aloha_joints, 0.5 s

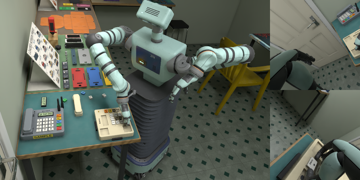R joints 114 21 -105 93 -116 39 -135, 448 140 31, -5 -4 -100, 55 83 -6, 16, tips 15 18 91, 14 57 92, 6 37 53. L joints 62 134 -31 123 144 -68 32, 378 361 313, 0 0 -100, -98 19 0, 81, tips 13 10 103, 18 -89 104, 3 -90 105. Torso joints 207. Base. Camera 1148 662 933, -65 -45 -61, -64 76 11
[1.079, 2.338, -0.540, 2.143, 2.511, -1.195, 0.552, 1.00, 0.013, 0.010, 0.103, 0.018, -0.089, 0.104, 0.003, -0.090, 0.105, 1.995, 0.370, -1.825, 1.631, -2.021, 0.674, -2.359, 0.20, 0.015, 0.018, 0.091, 0.014, 0.057, 0.092, 0.006, 0.037, 0.053, 0.207, 0.000, 0.000, 0.000]

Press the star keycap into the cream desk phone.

[1.079, 2.338, -0.540, 2.143, 2.511, -1.195, 0.552, 1.00, 0.013, 0.010, 0.103, 0.018, -0.089, 0.104, 0.003, -0.090, 0.105, 2.008, 0.398, -1.814, 1.692, -2.149, 0.683, -2.241, 0.06, 0.014, 0.029, 0.090, 0.015, 0.054, 0.092, 0.006, 0.036, 0.063, 0.207, 0.000, 0.000, 0.000]
